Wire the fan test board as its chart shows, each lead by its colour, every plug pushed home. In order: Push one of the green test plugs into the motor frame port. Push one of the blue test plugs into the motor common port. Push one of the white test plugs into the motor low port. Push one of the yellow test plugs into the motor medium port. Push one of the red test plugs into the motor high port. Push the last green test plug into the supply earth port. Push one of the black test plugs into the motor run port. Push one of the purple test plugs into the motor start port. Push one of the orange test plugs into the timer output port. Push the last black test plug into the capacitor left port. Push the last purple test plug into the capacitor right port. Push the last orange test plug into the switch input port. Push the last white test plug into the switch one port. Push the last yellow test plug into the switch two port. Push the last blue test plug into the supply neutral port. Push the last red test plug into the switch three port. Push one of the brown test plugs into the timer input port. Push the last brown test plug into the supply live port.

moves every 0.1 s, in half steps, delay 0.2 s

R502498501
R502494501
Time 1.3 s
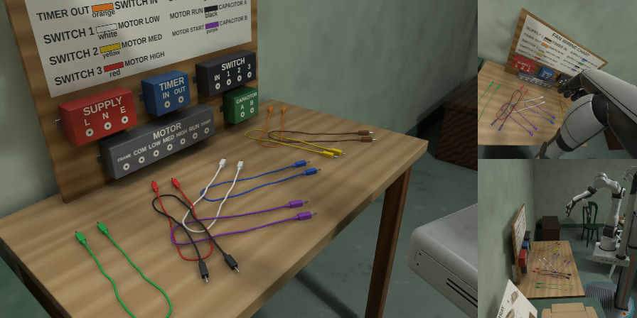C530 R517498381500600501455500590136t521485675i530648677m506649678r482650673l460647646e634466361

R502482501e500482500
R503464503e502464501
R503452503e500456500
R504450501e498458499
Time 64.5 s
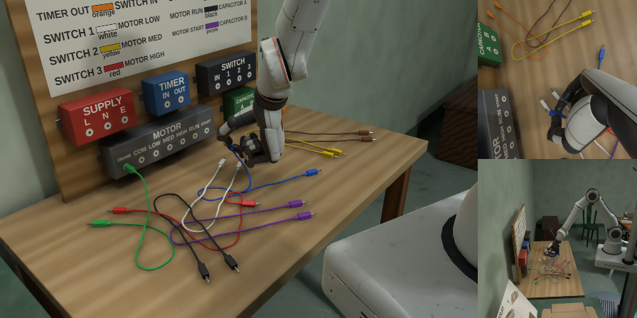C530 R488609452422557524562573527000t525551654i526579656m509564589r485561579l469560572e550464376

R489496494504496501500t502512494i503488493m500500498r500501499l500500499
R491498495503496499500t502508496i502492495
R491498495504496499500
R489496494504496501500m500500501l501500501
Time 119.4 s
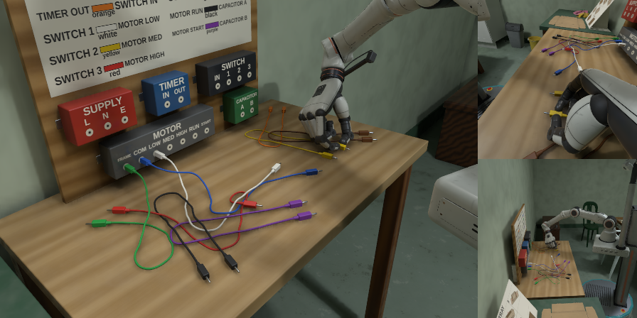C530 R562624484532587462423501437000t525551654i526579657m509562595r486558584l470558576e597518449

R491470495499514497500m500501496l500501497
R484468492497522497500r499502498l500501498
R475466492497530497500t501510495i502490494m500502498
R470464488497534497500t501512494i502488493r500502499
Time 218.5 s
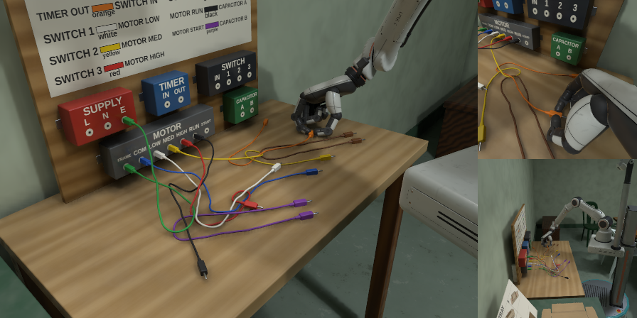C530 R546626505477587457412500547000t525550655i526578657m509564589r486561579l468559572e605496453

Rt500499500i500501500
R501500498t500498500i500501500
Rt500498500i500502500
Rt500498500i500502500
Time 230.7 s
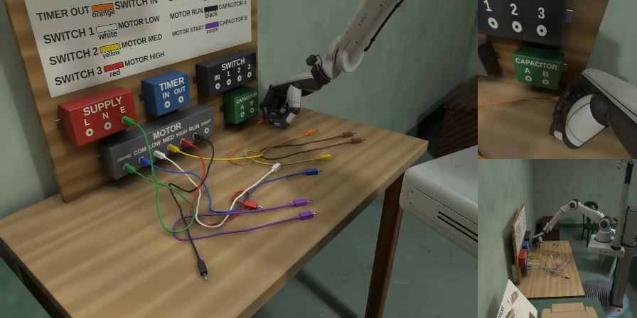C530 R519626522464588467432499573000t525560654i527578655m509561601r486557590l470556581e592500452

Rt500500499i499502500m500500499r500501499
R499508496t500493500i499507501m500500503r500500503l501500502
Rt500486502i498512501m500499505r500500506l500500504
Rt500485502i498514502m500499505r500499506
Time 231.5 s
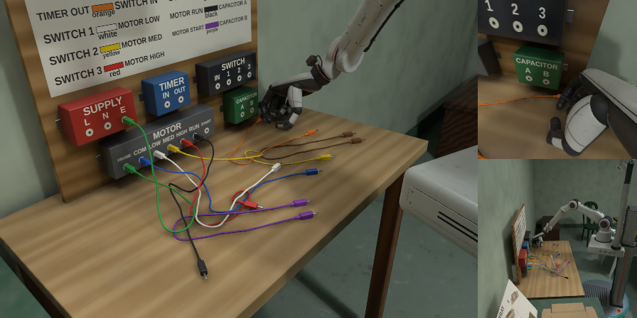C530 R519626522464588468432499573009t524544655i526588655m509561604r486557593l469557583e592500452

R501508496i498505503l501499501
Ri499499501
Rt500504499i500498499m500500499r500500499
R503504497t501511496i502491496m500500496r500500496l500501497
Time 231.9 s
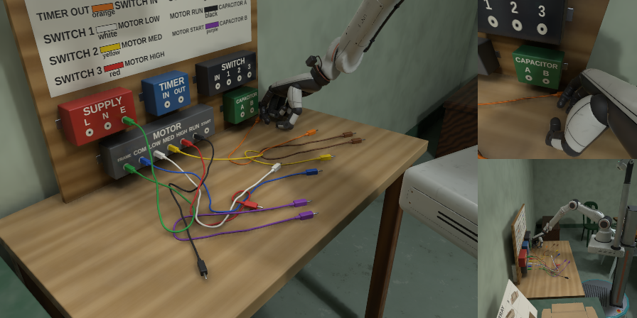C530 R519627522465588467432500573012t525544654i524593657m509562605r486557594l470555584e592501452

R506504500t502517493i503484493m500499495l501501496
R506500502t502518492i503483492m500500495r500500496
Rt501513495i502488495m500500495r500500496l501501496
R502496501t501510497i502491497m500500496r500500496
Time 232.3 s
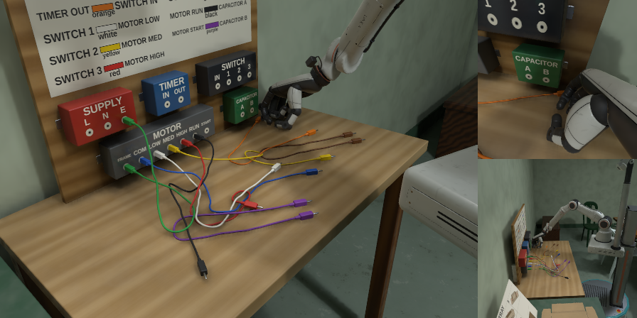C530 R520628522465588467432501573000t526558649i527580651m509561601r486557591l470556581e593501453

Rt498491506i499503506m499500507r500500505l500499505
Rt498495506i499502506
Rt499498505i499500504
Rt499502502i500497501
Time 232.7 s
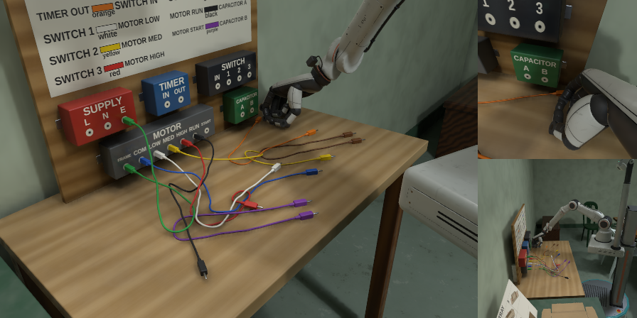C530 R520627523465588467432501573000t525558652i527579654m509561601r486557591l470556582e593501453

Rt499502501i500495500
Rt499502499i500497499
R501498498t501511495i502490494m500501497r500501497l500500497
Rt502518490i503483489m500500495r500500496l501500496
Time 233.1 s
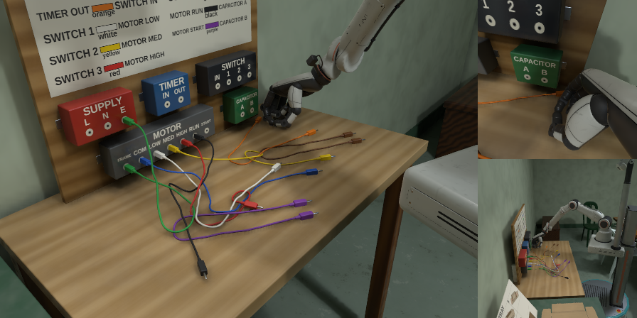C530 R520627523465588467432501573000t525558655i526577657m509561605r486557594l470556584e593501453

Rt503520489i504481488r500500496l501501496
Rm500500495r500500496l501501496
Rm500500496r500500496
Rt503517490i504482489l500500498
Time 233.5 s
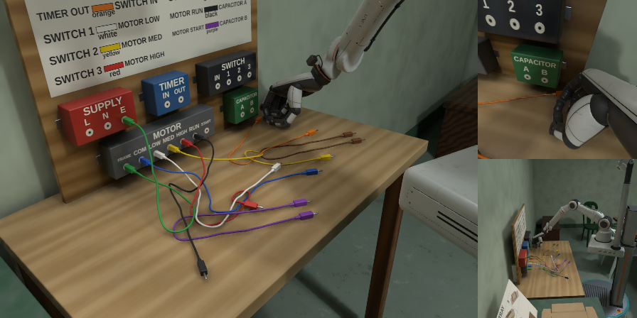C530 R520627523465588467432501573000t525561653i527576656m509561600r486557589l470556580e593501453

R501490498t502508494i502491493m500500501r499500500l501500501
R501480498t500492500i500505499m500500503r500500503l501499503
R502472501t500481503i499515501m500500503l501498504
R503474499i498515502m500500503r500500503l500498504
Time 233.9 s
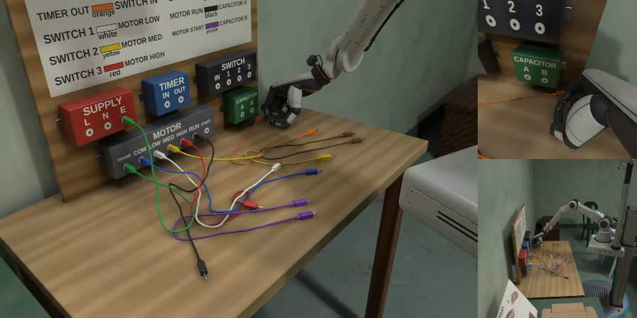C530 R520626523465588467432500573000t525561652i527576655m509562597r486557587l470556579e593500452

R501484498t499489501m500500503r499500503l500500503
R501494498t500497499m500500505r499500503
Rt500500499i500499500m500500503r500500503l500501502
Ri500499500m500501503
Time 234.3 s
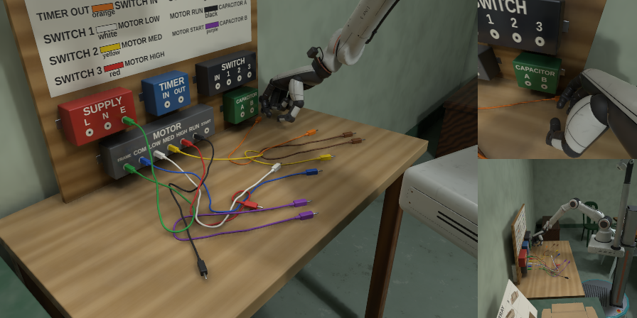C530 R520621523465588467432501573012t524543655i525591657m509561602r486557592l470555583e593497451

R504496495t500501500
R507484486m500500501
R513472479
R519464477503504499500
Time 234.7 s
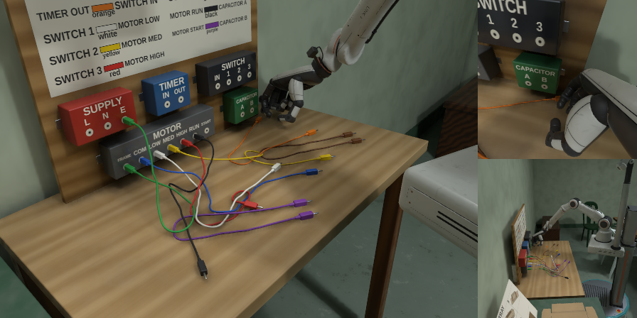C530 R521620522465588467432501573012t524543654i525591657m509562605r486557594l470555585e594496450

R519464470505506498500t500501500
R509466455506508496500
R492472438504506493500
R469482426504504493500
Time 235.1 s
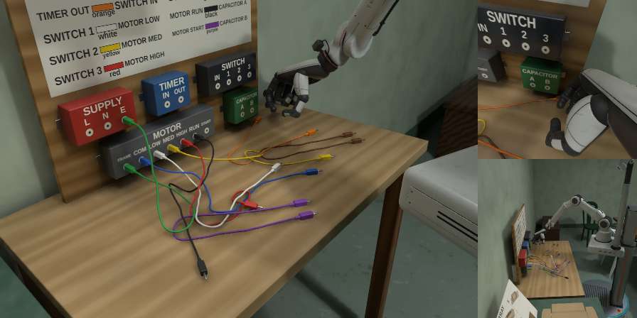C530 R524613515465589472435499576011t524544654i525591657m509562605r486557594l470555585e595484444

R448492423503502491500
R436498427503502491500
R431500436505502491500
R435504448505502491500
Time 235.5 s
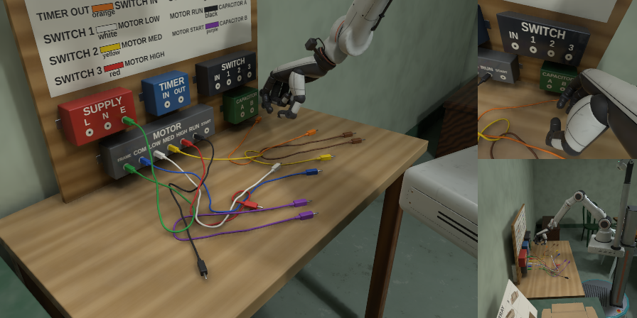C530 R516611502468592476437499578011t524544654i525591657m509562605r486557594l470555585e589475433

R443510461505502491500
R459516477504502493500
R474520489504502493500
R489512496
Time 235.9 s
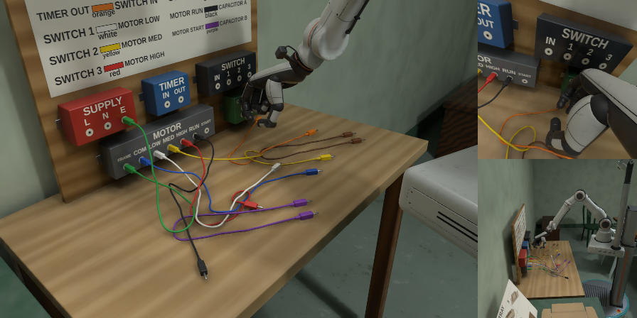C530 R503613492474594480439500579011t524544654i525591657m509562605r486557594l470555585e581474428

R498502499
hold
hold
hold
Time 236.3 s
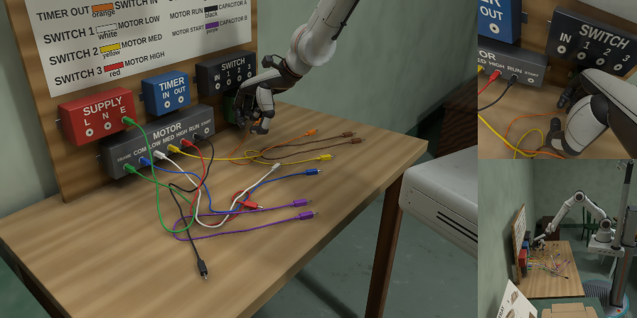C530 R501615492476595482440500580011t524544654i525591657m509562605r486557594l470555585e579475428

hold
hold
R502498501
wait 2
R501498498t500499500i500501500
R493504491500506500500t500501500i500499499
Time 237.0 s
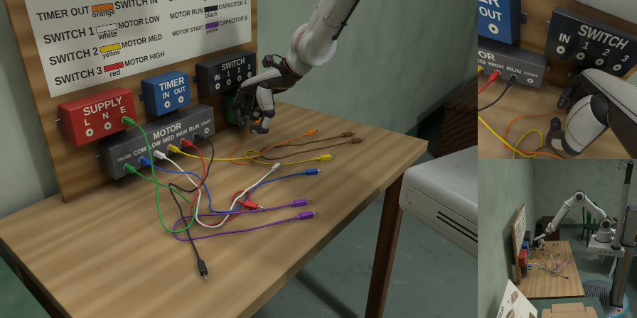C530 R501615492476595482440500580011t524544654i525591657m509562605r486557594l470555585e579475428

R483510481502514501500t501506498i501494497m500500497r500501497l500500497
R478518478500514500500t500501500i500500499m500501500r500500499l501500500
R472526482t501507498i501495498m500500498r500500498l501500498
R475530487t500498501i500501502m500500502r500500502l500500501
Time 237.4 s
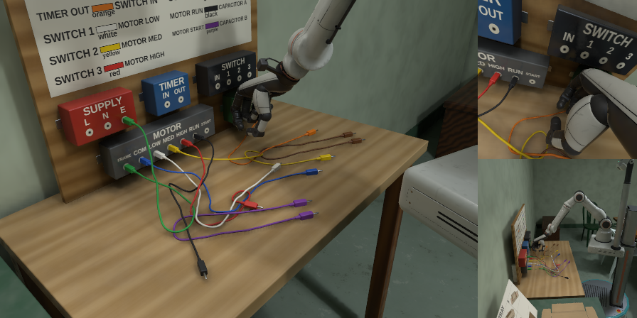C530 R497618489475595484446500584007t525547654i525589655m509562604r486557593l470555584e576476426

R482530492t500502499i500498500m500499500r499500500l500500499
R491524497502500501500t499496502i499502502m500500502r500500501l500500502
R499522497r500500501
R501514498
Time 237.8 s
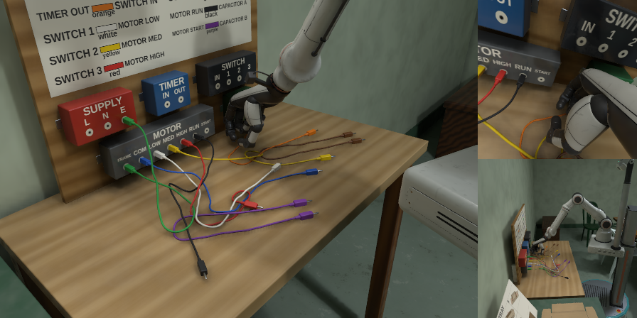C530 R493625488475595484446500584006t525547654i525588656m509561605r486557593l470555584e571481428

R501508498
hold
R502502501
Ri500499500
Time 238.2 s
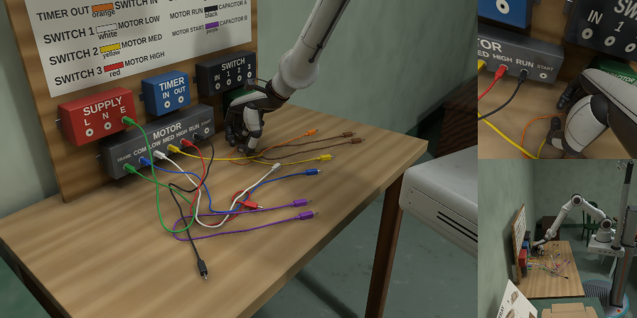C530 R493627488475595484446500584008t524545654i525588657m509561605r486557594l470555585e571482429

hold
R503502499i500499500
Rt500505500i501495500
hold
Ri500495500
Rt500502500i500495500
hold
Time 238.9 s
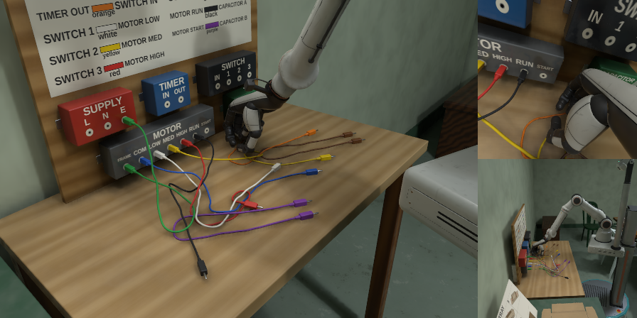C530 R493627488475595484446499584001t525550654i526583656m509561605r486557594l470555585e571482429

Rt500502500i501495500
Rt499503501i500496501
Ri500496501
Rt499504501i500495500
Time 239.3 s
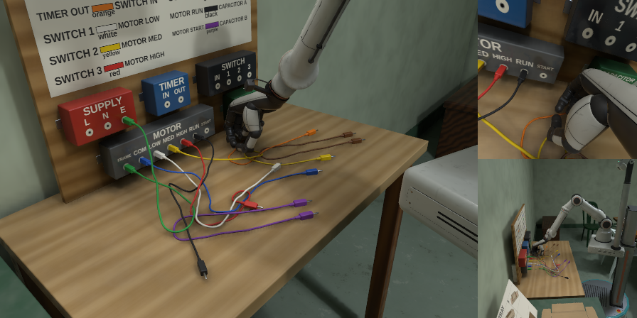C530 R493627488475595484446499584000t525551654i526578656m509561605r486557594l470555585e571482429

Rt500504500i501495499
Rt500504500i501495499
Rt500504500
hold
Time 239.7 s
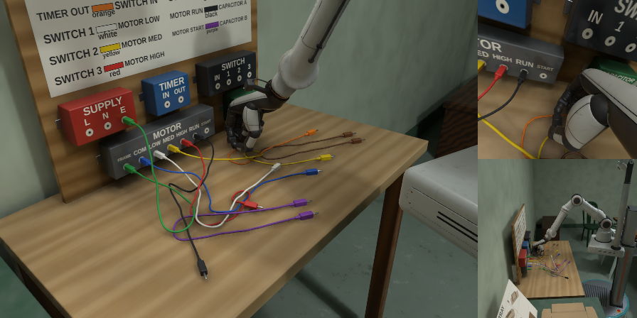C530 R493627488475595484446499584000t525556654i527573657m509561605r486557594l470555585e571482429

Rt500504498i501495497m500500499r500500499l500500499
Rt501512494i502488492m500500496r500500496l501500496
Rt502519489i504481487m500499495
Rt503521488i505479486m500500495r500500496l501501496
Rm500500495r500500496l501501496
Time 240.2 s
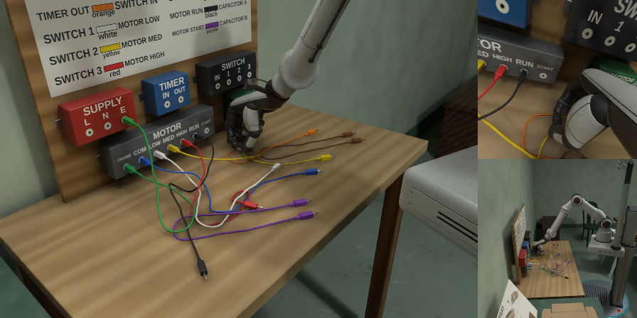C530 R493627488474595484446499584000t525556654i527573657m509561602r486557591l470556582e571482429

Rm500500495r500500496
Rm500500496r500501496l501501497
Rm500500496r500501496l500501497
Rm500500496r500501496l500501497
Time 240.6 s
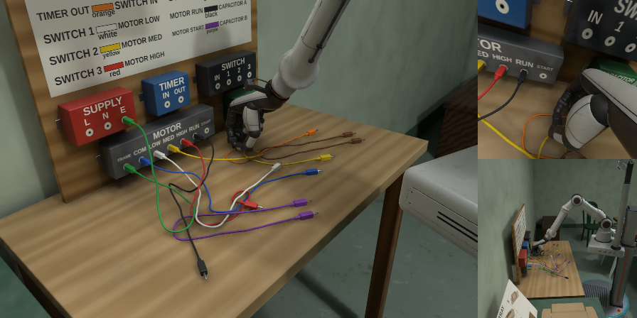C530 R493627488474595484446499584000t525556655i527572657m510561596r486557586l470557578e571482429

Rm500500496r499501496l500501497
R503500499m500501497l500501497
R503492499r499502498
R515476494500496500500m499502498l500501499
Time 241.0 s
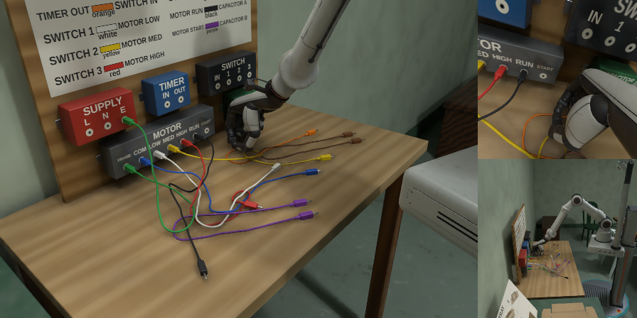C530 R493627488474595484446499584000t525556655i527572657m510562591r486558581l470558574e571482429

R534456488500488500500t502520489i504481487r500502499
R554454478500484500500t502517491i504484489r500502498l500501499
R567470470499482502500t502519489i504482487
R574486464497482501500t503521488i505480486
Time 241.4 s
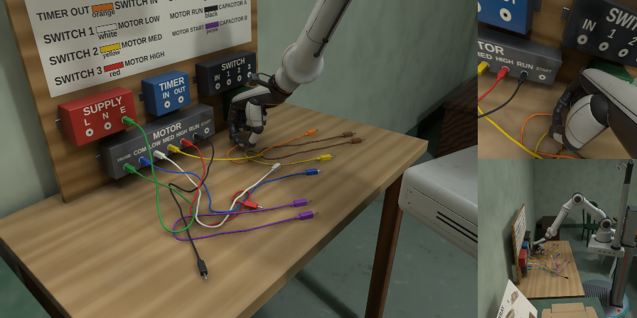C530 R497620486476596484442499581000t525556655i527572657m509564589r486560580l469559572e576476426

R576494463498482499500t503522487i505479485
R574498462498482499500
R573500460496482499500
R573506460496482499500
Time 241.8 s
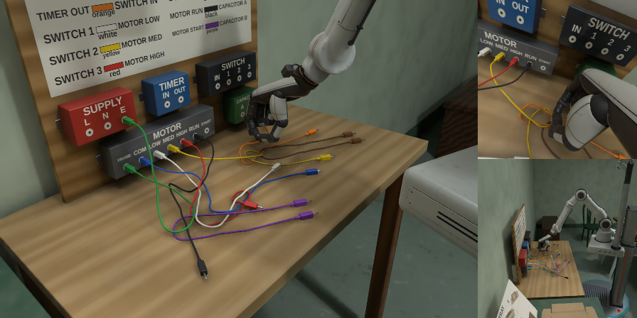C530 R513617479478596481432498573000t525556655i527572657m509564589r486561579l469560571e585470425

R573512460498482499500
R568524462497480501500
R562536467496480501500
R547538474496486499500
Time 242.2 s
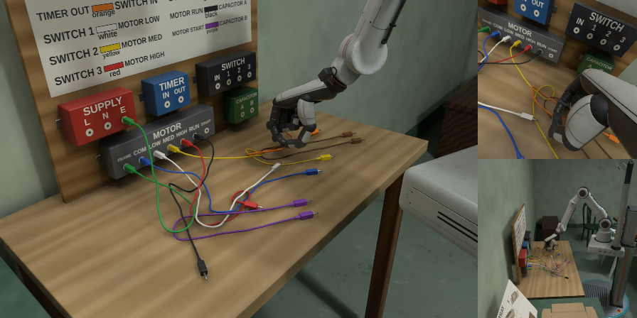C530 R528619471481596478423499564000t525556655i527572657m509564589r486561579l469560571e592468427

R524524487498494499500
Rt502520488i504481486
R503502499t502516491i504484489m500501499
Rt501512494i502488492m500501498r499501499l500500499
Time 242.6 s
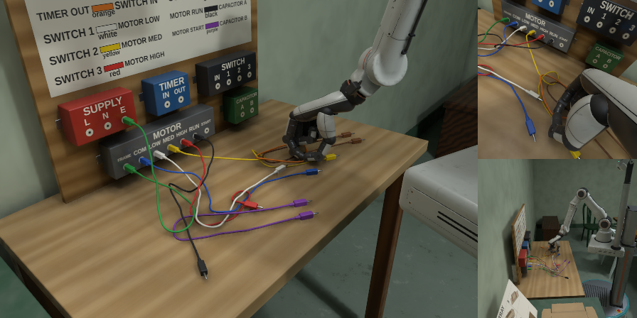C530 R536625467482595476418499557000t525556655i527572657m509564589r486561579l469560571e594471431

Rt501511495i502489493m500500499
Rl501500500
Rm500500501r500500501
Rl501499501
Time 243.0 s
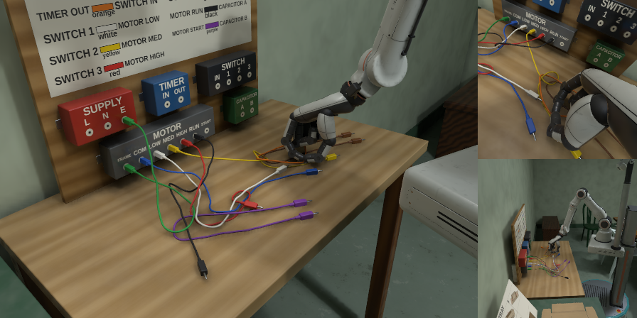C530 R536626467482595475418500557000t526556655i528573657m509564587r485562578l468560571e594471431

Rm500500501
Rt501508495i502492494m500499502r500499501l501499502
Rt500496498i500506497m500500503r500499502l502497503
Rt499483501i497522500m500496510r500499507l502496507
Rt498478501i497520500m500498515r500498508l501498511
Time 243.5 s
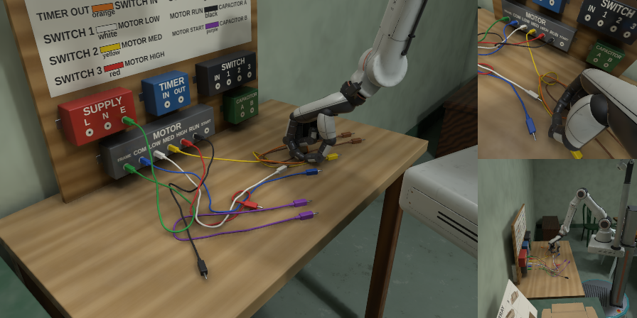C530 R536626467483595475418500557000t525556655i527573657m509564589r486561580l469559573e594471431

Rt499483501i497519501l500499509
Rt499490500i499508500m500501507r500500503l500501504
Rt500495500r500500503l501500502
Rr500500503l501500501
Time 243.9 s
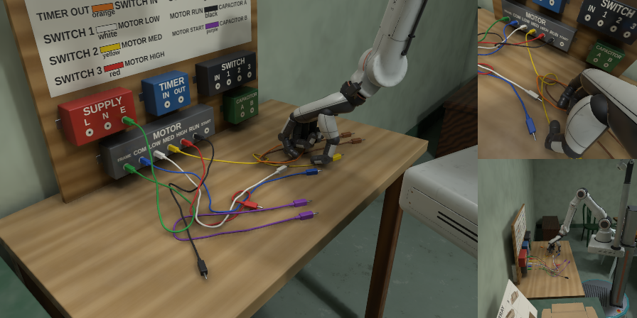C530 R536626467482595475418500557023t524535655i524597657m509561604r486559589l469555583e594471431

hold
Rr500499502
hold
Rt499500500r500499502
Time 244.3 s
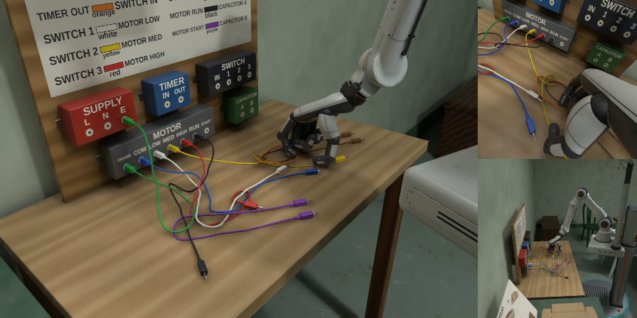C530 R536626467482595475418500557027t524532655i523599657m509562606r486559592l470555585e594471431

R500498500t499501499
R497498501
R493494502t500501500
R488488504t501501501
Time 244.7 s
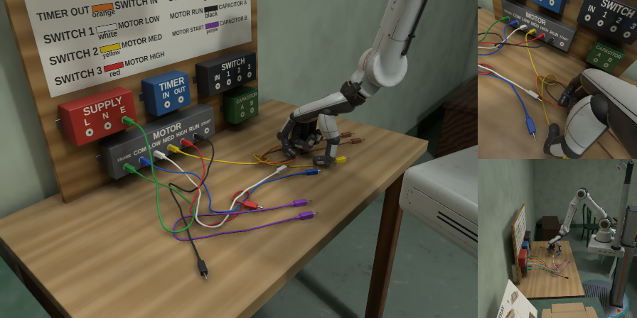C530 R535626467482595475418500557026t523533654i523599657m509562606r486557594l470555585e593471431

R485476506
R483462507
R485452506
R490448505
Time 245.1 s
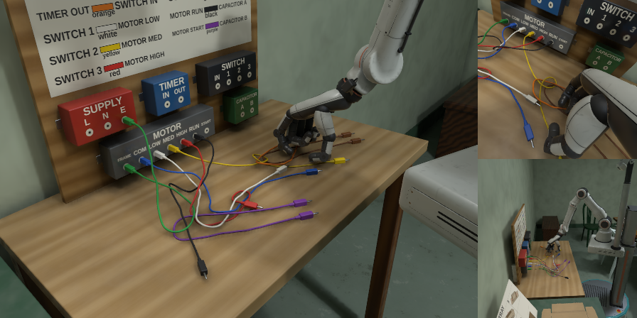C530 R533622468483595475418500557025t524534655i523599657m509562606r486557594l470555585e593469428

R492460504
R497478501
hold
hold
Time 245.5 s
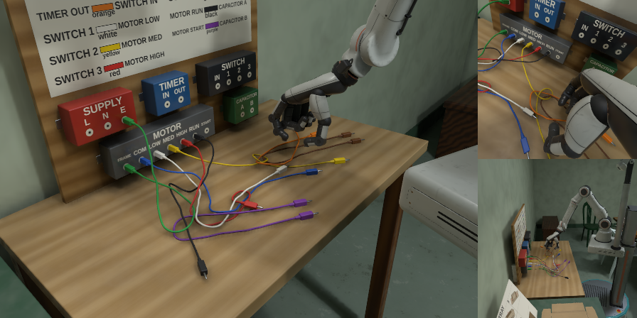C530 R530613469483595475418500557025t524534655i523599657m509562606r486557594l470555585e595465423

hold
hold
R499494491500492500500t501506500i501495500
R497490484500484500500
R495486477501476503500t500505500i500495500
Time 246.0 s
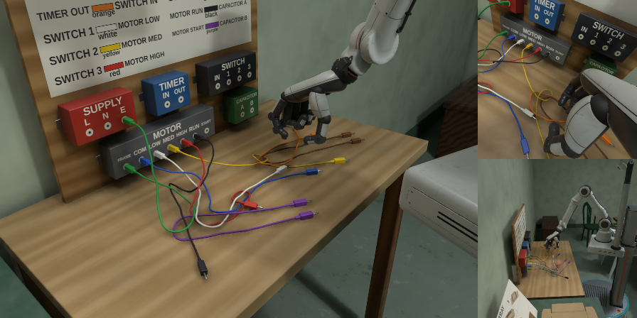C530 R530613469483595475417500556025t524534655i523599657m509562606r486557594l470555585e595465423

R495486471501470503500i501495500
R494486468500466500500t500502500i501495500
R493486466498464499500
R493486466497462501500t500503500i500498500
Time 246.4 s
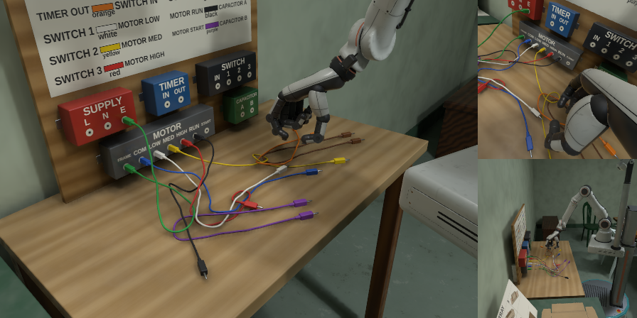C530 R529611463487596473408499539015t524540655i525592657m509561606r486557594l470555585e594464422

R493488466497462501500t500500499
R495488466496464499500t500502498i500496498m500500498r500500499l500500499
R495488466496462499500t500501500i499500500m500501500r500499500l501500500
R494490468496462499500t500503500i500498499m500501500r500500499l500500499
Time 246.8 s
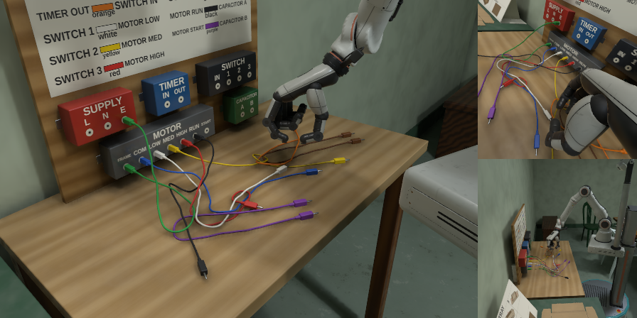C530 R528608456496595470401499512012t524542654i525589657m509561606r486557594l470555585e593465423

R492492468496464499500t500501501i500502501m500500501r500500501l500500501
R492492468496464499500i500501500
R492492468497462497500
R492494468497462497500
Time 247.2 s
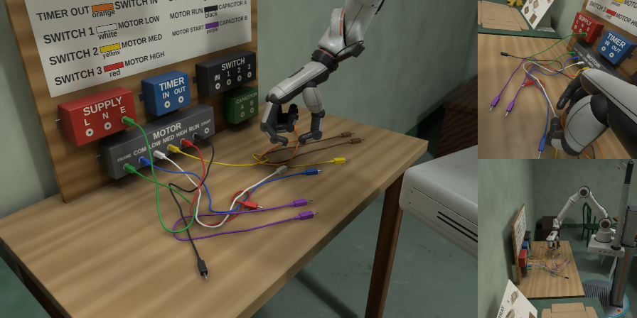C530 R527606449505595469401501485010t525544655i525589657m509562605r486557594l470555585e589467423

R492494468497462497500
R492494468497464497500
R492494468497464497500
R492494468495462496500
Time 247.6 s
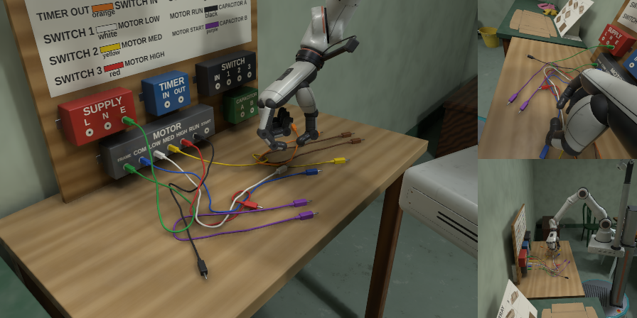C530 R526605443516594471410503457010t525544655i525589656m509562605r486557594l470555585e583469423

R491494470495464496500
R491494470497464497500
R492496468497464497500
R492496468497462497500
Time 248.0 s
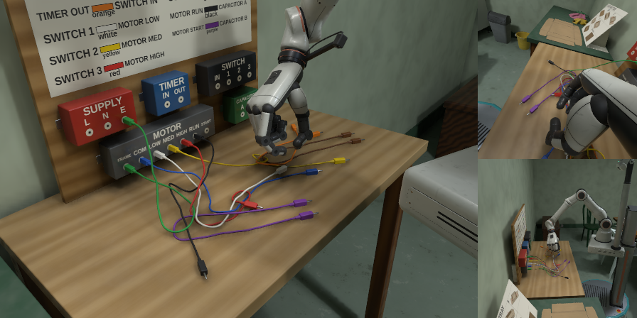C530 R525604437526593475425504434010t525544655i525589656m509562605r486557594l470555585e577472422

R491496470496464494500
R491496471496464494500
R493498470498464495500
R493498470498464495500
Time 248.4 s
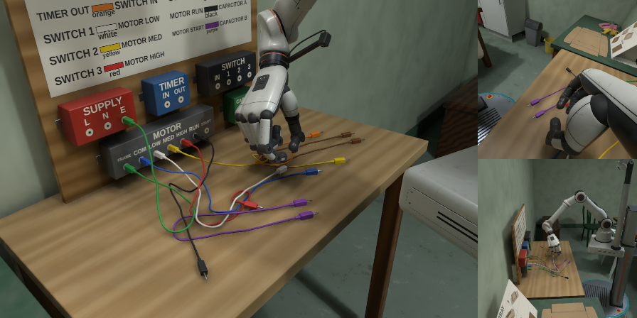C530 R523603430536592483449504414010t525544655i525589656m509562605r486557594l470555585e569476420

R493498470498464495500
R493502472498464495500
R494506475498464495500
R495510477496464494500
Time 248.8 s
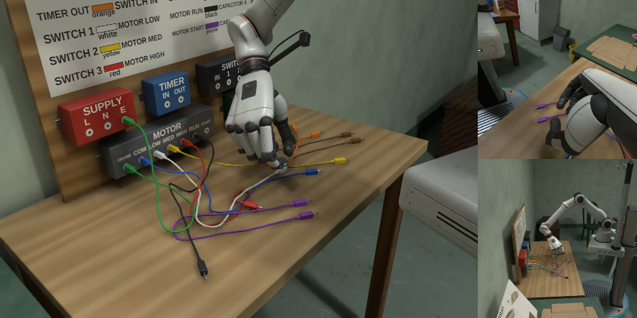C530 R522603426542591492471504404010t525544655i525589656m509562605r486557594l470555585e562479416

R495514479496464494500
R494524481498464495500
R497530484498464495500
R498532489498468495500
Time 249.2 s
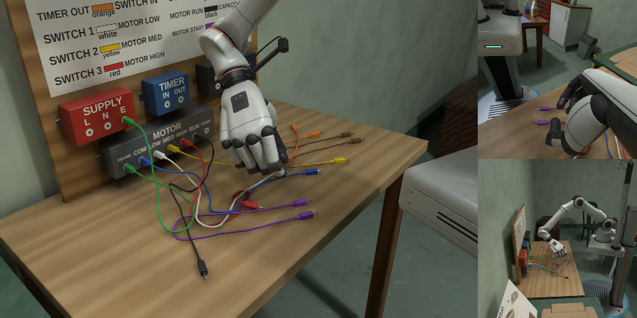C530 R520605422546589502499502400010t525544655i525589656m509562605r486557594l470555585e554485413

R499530491499472496500
R500528494499476497500
R501520496499482497500
R501510498
